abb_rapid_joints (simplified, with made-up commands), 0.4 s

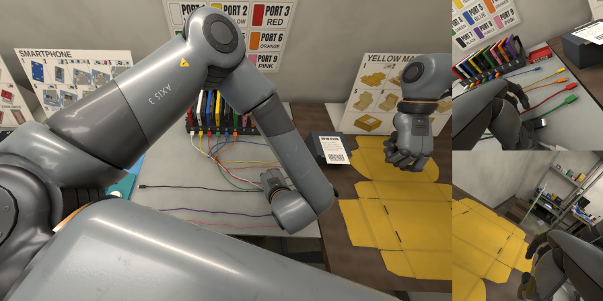R joints 107 68 -128 80 -59 99 5, 483 -347 165, 3 -8 -100, -98 -21 -1, 13, tips 17 26 108, 26 67 109, 6 44 75, -13 40 67. L joints 103 9 -107 107 -119 83 -17, 361 -76 21, 14 -16 -98, -85 -53 -3, 10, tips 17 -28 107, 26 -65 109, 6 -44 75, -13 -40 67. Torso joints 635. Base. Head 18 58. Camera 116 21 576, 51 17 -84, 31 -95 0
T_ROB_R: MoveAbsJ [106.7,68.3,-128.1,79.6,-58.9,99.1,4.5], v10, fine, tool0;
T_ROB_R: g_MoveTo 12.9;
T_ROB_R: Set_thumb [17.4,26.0,107.6];
T_ROB_R: Set_index [25.8,66.8,109.3];
T_ROB_R: Set_middle [5.6,44.0,75.1];
T_ROB_R: Set_ring [-13.1,40.2,66.9];
T_ROB_L: MoveAbsJ [103.1,8.8,-107.2,106.6,-119.3,83.4,-17.1], v10, fine, tool0;
T_ROB_L: g_MoveTo 10.3;
T_ROB_L: Set_thumb [17.2,-27.7,107.5];
T_ROB_L: Set_index [25.6,-65.3,108.6];
T_ROB_L: Set_middle [5.6,-43.7,75.2];
T_ROB_L: Set_ring [-13.1,-40.1,66.6];
Set_torso [635.2];
Set_base [0.0,0.0,0.0];
Set_head [18.2,57.6];

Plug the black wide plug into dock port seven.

T_ROB_R: g_MoveTo 13.0;
T_ROB_R: Set_thumb [17.3,26.2,107.3];
T_ROB_R: Set_index [25.7,67.2,109.1];
T_ROB_R: Set_middle [5.6,44.0,75.4];
T_ROB_R: Set_ring [-13.1,40.2,67.4];
T_ROB_L: MoveAbsJ [101.3,5.2,-105.5,100.4,-118.0,81.1,-21.3], v100, fine, tool0;
T_ROB_L: g_MoveTo 10.4;
T_ROB_L: Set_thumb [17.5,-27.4,107.3];
T_ROB_L: Set_index [25.9,-65.3,108.6];
T_ROB_L: Set_middle [5.6,-43.7,75.4];
T_ROB_L: Set_ring [-13.3,-40.0,66.9];
Set_head [18.3,57.6];
